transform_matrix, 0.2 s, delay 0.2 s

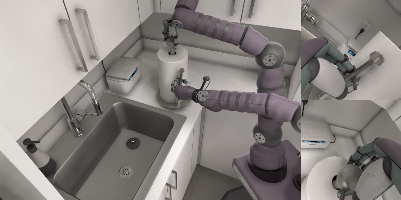R 307 -677 367, 0 1 -100, 13 -99 -1, 45, tips 15 12 140, 22 71 141, 4 72 141, -13 65 136, -27 66 121. L 300 -589 202, -22 -95 -23, -97 23 0, 0, tips 13 -36 138, 20 -42 140, 5 -43 140, -13 -54 136, -27 -50 120. Camera 663 267 975, -16 -70 -70, -95 31 -9
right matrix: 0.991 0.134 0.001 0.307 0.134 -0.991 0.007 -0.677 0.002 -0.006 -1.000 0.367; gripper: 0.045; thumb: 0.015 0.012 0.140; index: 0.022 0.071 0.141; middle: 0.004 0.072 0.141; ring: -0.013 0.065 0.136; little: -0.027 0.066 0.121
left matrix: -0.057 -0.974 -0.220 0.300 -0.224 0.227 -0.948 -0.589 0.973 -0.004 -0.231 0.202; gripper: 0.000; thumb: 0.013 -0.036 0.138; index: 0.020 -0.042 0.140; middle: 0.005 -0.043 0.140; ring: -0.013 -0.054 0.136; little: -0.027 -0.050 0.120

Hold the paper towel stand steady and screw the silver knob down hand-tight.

right matrix: 0.806 -0.592 -0.003 0.306 -0.592 -0.806 0.001 -0.679 -0.003 0.001 -1.000 0.365; gripper: 0.030; thumb: 0.016 0.025 0.138; index: 0.020 0.060 0.139; middle: 0.004 0.064 0.139; ring: -0.013 0.063 0.136; little: -0.027 0.065 0.120
left matrix: -0.050 -0.974 -0.221 0.300 -0.222 0.227 -0.948 -0.589 0.974 0.001 -0.228 0.202; thumb: 0.018 -0.062 0.127; index: 0.018 -0.027 0.132; middle: 0.005 -0.037 0.136; ring: -0.012 -0.051 0.135; little: -0.027 -0.049 0.120
